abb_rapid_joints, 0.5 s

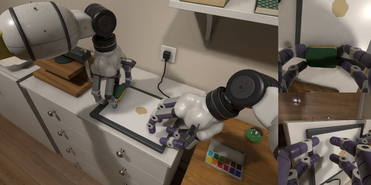R joints 92 41 -93 81 117 -63 -48, 842 -199 56, 9 57 -82, 13 81 57, 29, tips 29 -27 234, 29 27 234, -29 27 234, -29 -28 235. L joints 95 -1 -96 33 -84 85 -146, 970 63 52, 9 -3 -99, -100 0 -9, 109, tips 30 67 235, 29 -68 235, -29 -68 234, -29 67 234. Torso joints 569. Camera 439 -257 585, 70 27 -66, 37 -93 1
T_ROB_R: MoveAbsJ [91.7,41.1,-93.0,81.1,116.6,-62.9,-47.5], vmax, fine, tool0;
T_ROB_R: g_MoveTo 29.2;
T_ROB_R: Set_thumb [29.4,-27.3,234.2];
T_ROB_R: Set_index [29.5,27.5,234.3];
T_ROB_R: Set_middle [-29.5,27.5,234.3];
T_ROB_R: Set_ring [-29.5,-28.2,234.6];
T_ROB_L: MoveAbsJ [95.0,-1.2,-96.1,33.1,-83.5,85.2,-146.1], vmax, fine, tool0;
T_ROB_L: g_MoveTo 109.3;
T_ROB_L: Set_thumb [29.5,67.4,235.0];
T_ROB_L: Set_index [29.5,-67.5,234.7];
T_ROB_L: Set_middle [-29.5,-67.6,234.4];
T_ROB_L: Set_ring [-29.5,67.4,234.4];
Set_torso [568.6];

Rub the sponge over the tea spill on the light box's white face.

T_ROB_R: MoveAbsJ [91.6,41.2,-93.0,81.2,116.6,-62.8,-47.6], vmax, fine, tool0;
T_ROB_R: g_MoveTo 31.8;
T_ROB_R: Set_thumb [29.4,-29.6,235.8];
T_ROB_R: Set_index [29.5,28.2,234.4];
T_ROB_R: Set_middle [-29.5,28.2,234.4];
T_ROB_R: Set_ring [-29.5,-28.3,234.0];
T_ROB_L: MoveAbsJ [94.8,-1.8,-95.7,31.3,-82.9,86.1,-147.1], vmax, fine, tool0;
T_ROB_L: Set_thumb [29.5,67.7,235.0];
T_ROB_L: Set_index [29.5,-67.6,234.7];
T_ROB_L: Set_middle [-29.5,-67.5,234.4];
T_ROB_L: Set_ring [-29.5,67.8,234.4];
